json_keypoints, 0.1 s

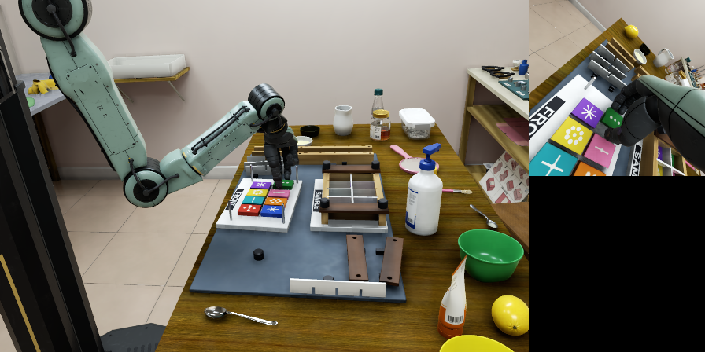R 523 110 49, 5 -16 -99, 40 91 -13, 44, tips 20 25 149, 31 87 150, 8 87 150, -14 49 79. Base. Camera 306 -961 577, 14 89 -43, 98 -19 -7
{"arm": {"points": [517.5, 129.8, 167.3, 510.5, 81.2, 53.3, 535.9, 139.0, 44.9], "thumb": [19.6, 24.5, 149.1], "index": [31.1, 87.4, 150.3], "middle": [8.3, 87.2, 149.7], "ring": [-13.8, 48.6, 79.2]}, "base": [0.0, 0.0, 0.000]}

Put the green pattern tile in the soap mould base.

{"arm": {"points": [521.2, 137.6, 167.2, 510.6, 80.1, 57.5, 535.6, 137.4, 43.8], "thumb": [19.4, 24.4, 149.1], "index": [31.1, 87.6, 150.3], "middle": [8.3, 86.6, 149.8], "ring": [-13.8, 48.9, 79.8]}, "base": [0.1, 0.0, 0.000]}
